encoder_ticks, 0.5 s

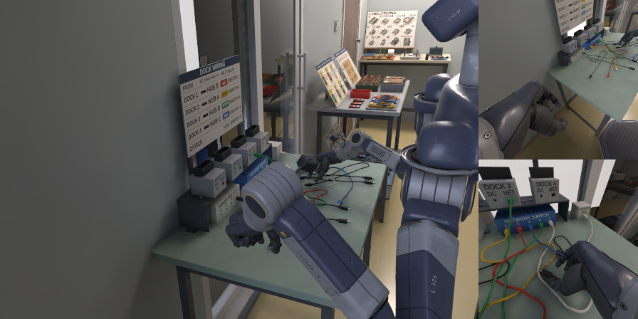R joints 84 34 -47 75 56 -60 6, 488 -511 35, 36 45 -82, 78 -62 0, 13, tips 15 27 124, 15 67 126, 6 43 75, -10 40 66, -21 39 59. L joints 84 63 -48 109 99 -101 3, 364 301 274, -16 -34 -93, -91 42 0, 14, tips 15 -26 124, 16 -68 126, 6 -43 74, -10 -41 66, -21 -39 59. Torso joints 551. Base. Camera 119 891 714, 41 -83 -38, -90 -42 -6
3008,2431,1508,2901,2689,1367,2112,13,15,27,124,15,67,126,6,43,75,-10,40,66,-21,39,59,3001,2761,1503,3284,3175,897,2081,14,15,-26,124,16,-68,126,6,-43,74,-10,-41,66,-21,-39,59,551,0,0,2048

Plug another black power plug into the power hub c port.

2987,2375,1500,2920,2589,1435,2203,2,15,34,124,16,56,126,6,43,75,-10,40,66,-21,39,60,3000,2761,1503,3284,3174,898,2082,14,15,-27,124,15,-68,126,6,-43,74,-10,-41,65,-21,-39,59,551,0,0,2048
